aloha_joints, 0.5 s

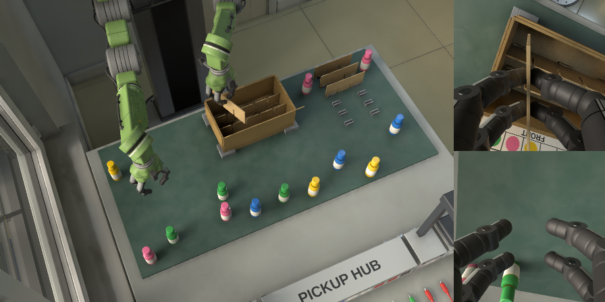R joints 11 16 41 46 134 128 18, 586 -292 156, 0 0 -100, -26 96 0, 31, tips 19 -23 146, 18 23 147, -18 23 146, -18 -24 147. L joints -28 -21 63 74 112 157 73, 409 22 195, 0 0 -100, -37 93 0, 0, tips 18 5 146, 18 -7 146, -18 -6 146, -18 6 146. Torso joints 816. Base. Camera 1333 -285 1647, -45 15 -88, 39 92 -4
[-0.495, -0.365, 1.103, 1.293, 1.957, 2.737, 1.265, 0.00, 0.018, 0.005, 0.146, 0.018, -0.007, 0.146, -0.018, -0.006, 0.146, -0.018, 0.006, 0.146, 0.184, 0.276, 0.716, 0.797, 2.341, 2.237, 0.321, 0.24, 0.019, -0.023, 0.146, 0.018, 0.023, 0.147, -0.018, 0.023, 0.146, -0.018, -0.024, 0.147, 0.816, 0.000, 0.000, 0.000]

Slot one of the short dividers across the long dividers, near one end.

[-0.485, -0.382, 1.044, 1.299, 2.117, 2.550, 1.253, 0.00, 0.018, -0.017, 0.134, 0.018, 0.024, 0.125, -0.018, 0.027, 0.124, -0.018, -0.025, 0.126, 0.184, 0.275, 0.718, 0.797, 2.339, 2.240, 0.319, 0.25, 0.019, -0.023, 0.146, 0.018, 0.023, 0.146, -0.018, 0.023, 0.146, -0.018, -0.024, 0.146, 0.815, 0.000, 0.000, 0.000]
